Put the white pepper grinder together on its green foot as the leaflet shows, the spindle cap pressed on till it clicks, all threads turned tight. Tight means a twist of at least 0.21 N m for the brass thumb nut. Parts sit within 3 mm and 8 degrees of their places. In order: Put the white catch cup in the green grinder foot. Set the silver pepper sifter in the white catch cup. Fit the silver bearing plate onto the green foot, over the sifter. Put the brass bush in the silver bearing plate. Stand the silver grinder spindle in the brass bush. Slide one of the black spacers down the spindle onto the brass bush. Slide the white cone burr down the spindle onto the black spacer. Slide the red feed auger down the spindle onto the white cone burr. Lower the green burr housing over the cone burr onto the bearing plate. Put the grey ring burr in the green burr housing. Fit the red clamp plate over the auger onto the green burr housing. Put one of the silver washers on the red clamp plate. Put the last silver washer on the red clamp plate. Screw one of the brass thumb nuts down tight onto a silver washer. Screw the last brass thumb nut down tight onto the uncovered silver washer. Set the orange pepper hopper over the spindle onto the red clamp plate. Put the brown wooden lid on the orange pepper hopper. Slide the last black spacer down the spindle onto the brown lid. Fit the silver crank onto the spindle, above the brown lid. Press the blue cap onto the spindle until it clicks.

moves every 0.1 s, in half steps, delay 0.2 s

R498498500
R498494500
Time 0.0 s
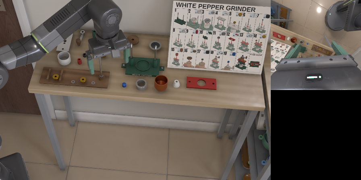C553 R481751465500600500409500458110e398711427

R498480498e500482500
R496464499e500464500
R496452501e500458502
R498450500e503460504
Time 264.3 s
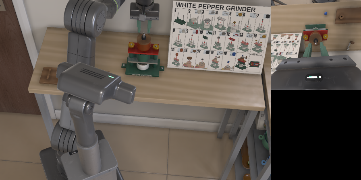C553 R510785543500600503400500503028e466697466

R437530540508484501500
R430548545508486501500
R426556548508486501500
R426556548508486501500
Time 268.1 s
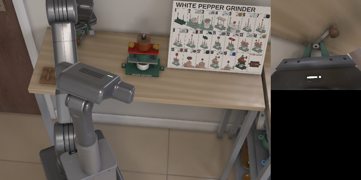C553 R439842594484595527414500450021e440727506

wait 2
R498490498
R499478496500496500500
R503460491500488500500
R510446484500482500500
R518436473500474500500
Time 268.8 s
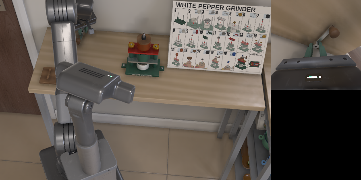C553 R439841594484595526414500449021e440726506

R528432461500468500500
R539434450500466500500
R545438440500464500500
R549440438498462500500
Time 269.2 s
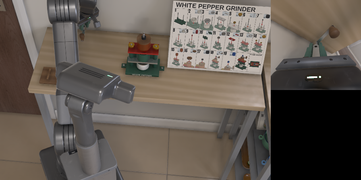C553 R442829590480595524424500435021e445718499

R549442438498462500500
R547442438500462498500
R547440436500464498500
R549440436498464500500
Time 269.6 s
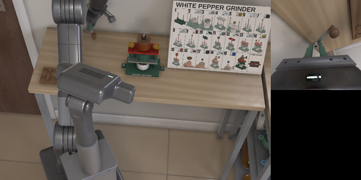C553 R452815577474595517445500417021e451709488

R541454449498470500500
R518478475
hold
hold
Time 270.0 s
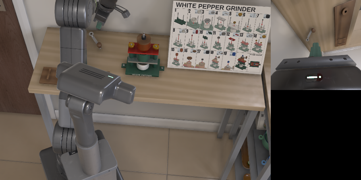C553 R463802563470595509472500404000e456703478

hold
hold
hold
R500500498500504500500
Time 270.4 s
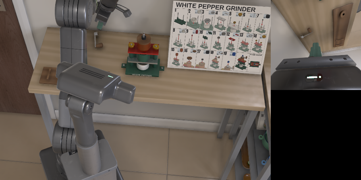C553 R463802562470595508473500404000e456702478

R500502498500510500500
R498504500500516498500
R498506502499524496536
R499510504499532496500
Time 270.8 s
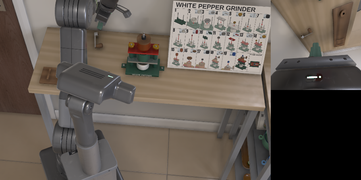C553 R464802562470595509470500404000e456702478

R501514504499536496500
R501514504499536496500
R499512504497536496500
R499512504497538496500
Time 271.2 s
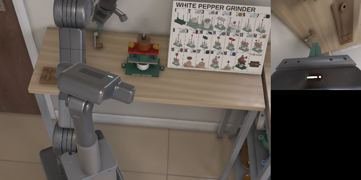C553 R464805564476596514448500414010e455702477

R501514504497538496500
R501512504497536496500
R501512504498536498500
R500512502498536498500
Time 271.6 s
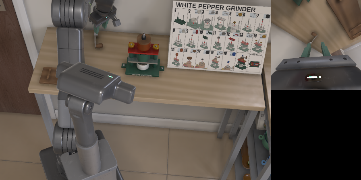C553 R464808565483597518426500433036e453702478

R500514502497536496500
R498514502495538497500
R501512504496538499500
R501512504498536498500
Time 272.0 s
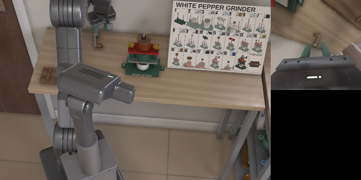C553 R464811566489597520412500453036e451703479

R500512502498536498500
R498512502496536501500
R500512502496536501500
R500514502496538499500
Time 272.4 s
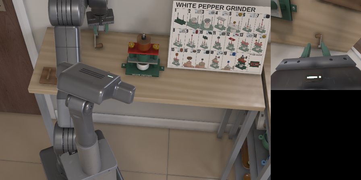C553 R464814568497598518401500484036e450705482

R498514502496538499500
R498512502496536501500
R500512500496536503500
R500512500496536501500
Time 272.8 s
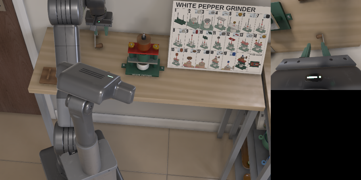C553 R464818569502599515401500513036e448707485

R498512502498536500500
R496514503498536502500
R498514502496538503500
R498512502496538503500
